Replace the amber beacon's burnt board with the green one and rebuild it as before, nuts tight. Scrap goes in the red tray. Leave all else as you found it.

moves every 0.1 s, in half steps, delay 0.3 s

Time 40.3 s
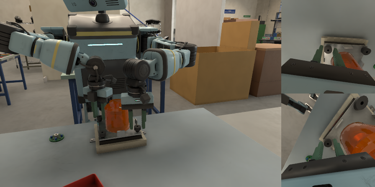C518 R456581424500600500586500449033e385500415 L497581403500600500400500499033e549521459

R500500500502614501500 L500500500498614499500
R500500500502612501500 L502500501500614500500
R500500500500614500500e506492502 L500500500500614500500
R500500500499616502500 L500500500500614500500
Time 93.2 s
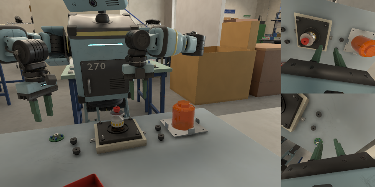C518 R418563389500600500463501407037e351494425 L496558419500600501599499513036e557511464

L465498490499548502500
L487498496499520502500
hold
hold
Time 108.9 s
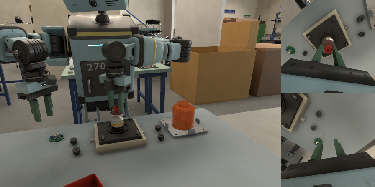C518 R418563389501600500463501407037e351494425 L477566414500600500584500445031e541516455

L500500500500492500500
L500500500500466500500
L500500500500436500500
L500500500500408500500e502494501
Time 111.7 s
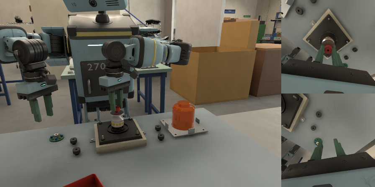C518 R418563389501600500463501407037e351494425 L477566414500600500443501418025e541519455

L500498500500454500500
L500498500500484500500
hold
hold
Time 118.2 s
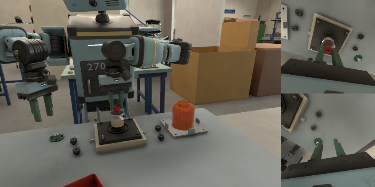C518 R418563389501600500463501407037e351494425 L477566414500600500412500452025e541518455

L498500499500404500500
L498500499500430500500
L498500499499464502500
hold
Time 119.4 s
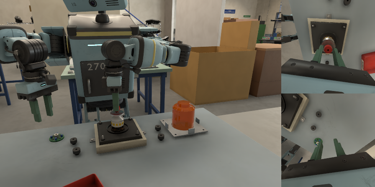C518 R418563389501600500463501407037e351494425 L477566414501600500509500400033e540520455

L500500500500586500500
L500500500500602500500
L500500500500612500500
L500500500500614500500
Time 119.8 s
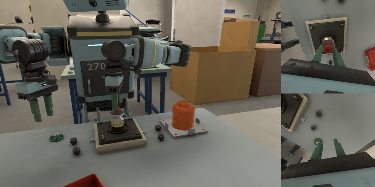C518 R418563389501600500463501407037e351494425 L477566414500600500495500400033e540520455

L500500500500614500500
L500500500500614500500
L500500500497616501500
L500500500497616501500
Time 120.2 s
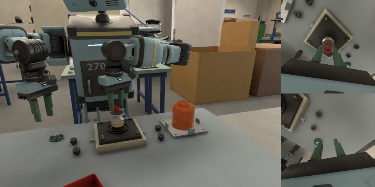C518 R418563389501600500463501407037e351494425 L477566414500600501420501439033e541519455

L502500501500614500500
L500500500501614498500
L500500500500614500500
L500500500500616500500
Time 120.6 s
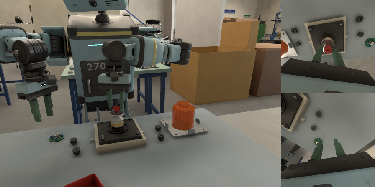C518 R418563389501600500463501407037e351494425 L477566414500600500402500520033e541518455

L500500500500614500500
L500500500500614500500
L500500500500614500500
L500500500500614500500
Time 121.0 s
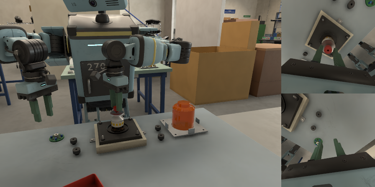C518 R418563389501600500463501407037e351494425 L477566414500600500451500587033e541517455

L500500500500616500500
L500500500500616500500
L500500500500614500500
L500500500500614500500
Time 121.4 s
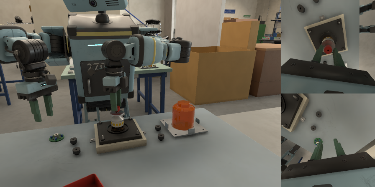C518 R418563389501600500463501407037e351494425 L477566414500600500523500597033e541516455

L500500500500614500500
L501500498500616500500
L501500498500614500500
L500500500500602500500
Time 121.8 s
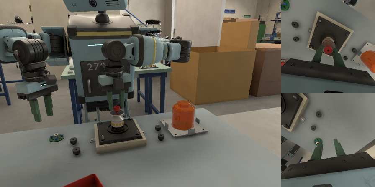C518 R418563389501600500463501407037e351494425 L477566414500600500593500537033e541516455

L500500500500586500467
L500500500500556500500
hold
L500500500500504500500
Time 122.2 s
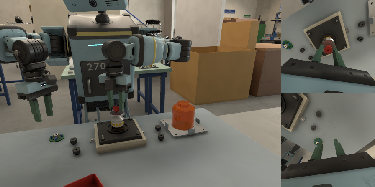C518 R418563389501600500463501407037e351494425 L477566414500600500590500457033e541516455

hold
L500500500500478500500
L500500500500446500500
L500500500500418500500e500494500
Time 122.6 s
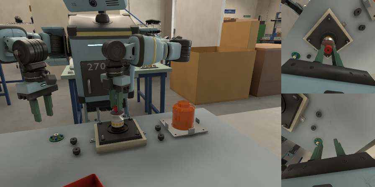C518 R418563389501600500463501407037e351494425 L477566414500600500577500436025e541516455

L500500500500398500500
L500500500500388500500
L500500500500386500500
L499500502500384500500
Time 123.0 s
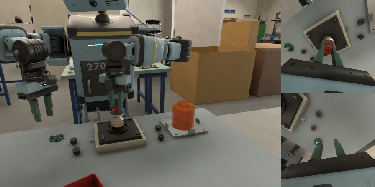C518 R418563389501600500463501407037e351494425 L477566414500600500594500466025e541515455

L499500502500384500500
L499500502502386501500
L500500500502386501500
L500500500500386500500
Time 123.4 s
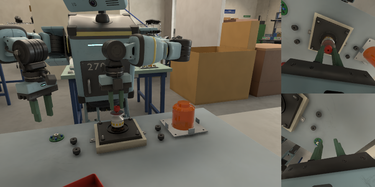C518 R418563389501600500463501407037e351494425 L477566414500600500588500548025e541515455

L498500499500386500500
L498500499500386500500
L498500499500384500500
L498500499500384500500
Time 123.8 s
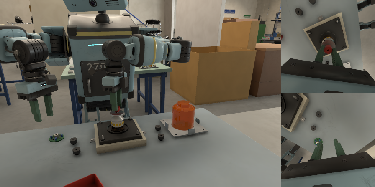C518 R418563389501600500463501407037e351494425 L477566414500600500532500595025e541516455

L498500499500386500500
L498500499499386502500
L498500499499386502500e502498501
L498500499502386501500
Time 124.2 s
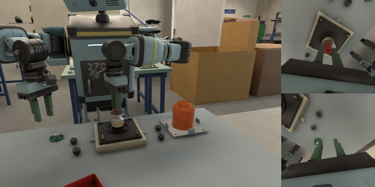C518 R418563389501600500463501407037e351494425 L477566414501600500440500580025e541517455

L500500500502386501500
L500500500500386500500
L500500500500384500500
L500498500500384500500
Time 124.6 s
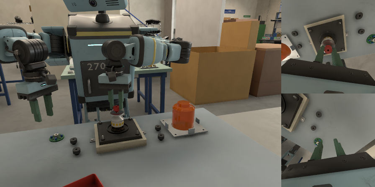C518 R418563389501600500463501407037e351494425 L477566414500600500400500508025e541517455

L500498500500386500500
L500498500500386500500
L500498500500394500500
L500496500500412500500
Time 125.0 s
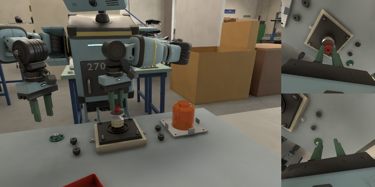C518 R418563389501600500463501407037e351494425 L477566414500600500429500430025e541518455

L500498500500440500500
hold
hold
L500500500500500500500
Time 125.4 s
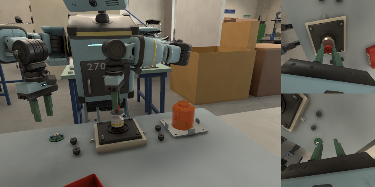C518 R418563389501600500463501407037e351494425 L477565414500600500497500400025e541519455

hold
R504500501500500500534 L500494500500504500500
R521500507 L501478498500520500500
R543498517 L508464496500540500500
R573498529500496500500 L531472483500564500500
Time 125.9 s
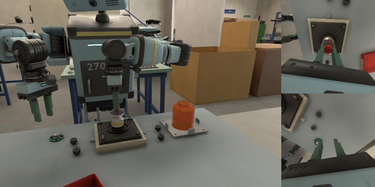C518 R418563389501600500463501407037e351494425 L477565414500600500509500400025e541519455

R597498539e572488474 L555492470500582500500
R604498542500496500500e582486475 L575520460500586500500
R600496540500496500500e583488480 L586538453500584500500
R597496539500496500500e582494483 L588544452498584499500
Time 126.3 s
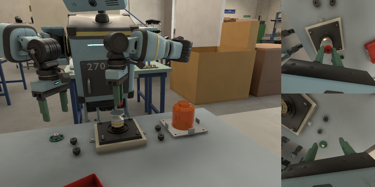C518 R430563394501600500464501407071e357493422 L481559411500600500472500404025e542516456

R592500540500496500500e580498487 L586548453498584499500
R593496538501496498500e583496492 L586544451498584499500
R591498537501494498500e584496497 L586548451498584499500
R588498534e578498501 L586546453498580499500
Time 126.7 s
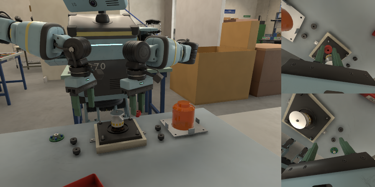C518 R451562403500600500467500406071e375491418 L500567402500600500421500439025e549518459

R571498528500496500500 L583544454498578499500
R550498521 L581546455499578497500
R530500512 L563554464499564497500
L533562477498538499500
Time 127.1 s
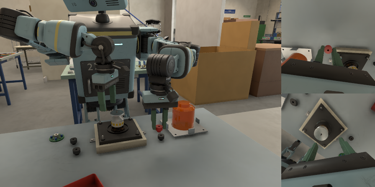C518 R471562411500600500470500405071e393490417 L518577392500600501400500495025e552521461

L511560491498516499500
L501544498
L500522500
hold
